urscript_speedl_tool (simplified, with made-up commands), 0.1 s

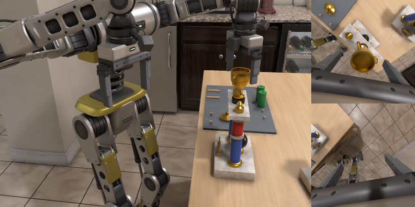R -73 302 676, 0 100 0, -65 0 -76, 110. L 246 354 912, 0 100 0, 37 0 -93, 110. Camera 668, -1 44 90, 100 3 0

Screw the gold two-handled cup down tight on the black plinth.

right: speedl(in_tool([0.000, 0.000, 0.000, 0.00, 0.00, 0.00]), a=5)
right: rq_move(0)
left: speedl(in_tool([0.000, 0.000, 0.000, -0.01, -0.03, -1.83]), a=5)
left: rq_move(0)
